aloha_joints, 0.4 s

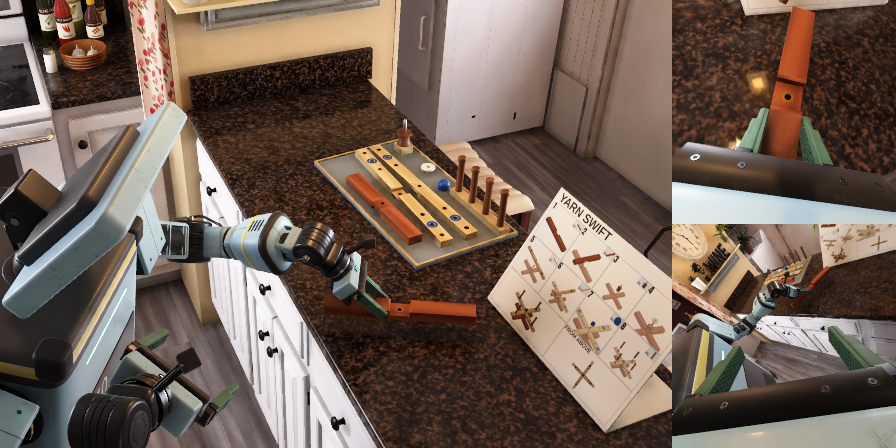R joints 73 50 -17 138 -69 71 34, 282 -115 410, 18 90 -40, 86 -35 -39, 110. L joints 18 52 -4 111 -140 68 22, 502 443 64, 69 3 -73, 3 -100 -1, 40. Torso joints 511. Base. Camera 566 -879 1209, -10 81 -58, 99 13 1
[0.313, 0.912, -0.064, 1.940, -2.444, 1.185, 0.386, 0.36, 1.268, 0.875, -0.289, 2.403, -1.205, 1.238, 0.585, 1.00, 0.511, 0.000, 0.000, 0.000]

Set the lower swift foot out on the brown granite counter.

[0.279, 0.872, -0.016, 1.958, -2.652, 1.310, 0.635, 0.27, 1.267, 0.876, -0.289, 2.404, -1.205, 1.238, 0.585, 1.00, 0.511, 0.000, 0.000, 0.000]
